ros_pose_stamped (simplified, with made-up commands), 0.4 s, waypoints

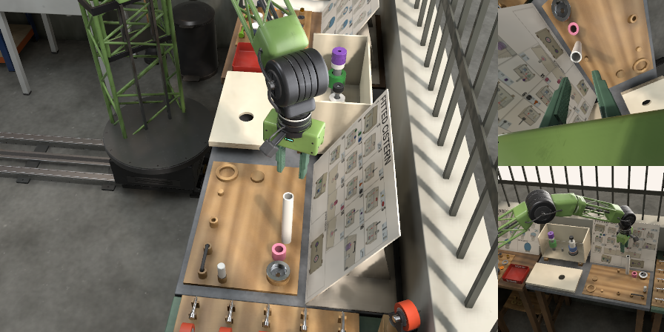R 1108 -172 1011, 0 0 -100, -87 -50 0, 37. Base. Camera 1702 -682 1819, -58 39 -71, 58 82 -2
pose: {position: {x: 1.1077, y: -0.1717, z: 1.0109}, orientation: {x: -0.866, y: 0.499, z: 0.001, w: 0.002}}
gripper: {position: 0.0372}
base: {forward: 0.0000, left: 0.0000, turn_left: 0.000}

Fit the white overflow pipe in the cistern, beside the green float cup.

pose: {position: {x: 1.1229, y: -0.1919, z: 0.9856}, orientation: {x: -0.874, y: 0.487, z: -0.001, w: 0.000}}
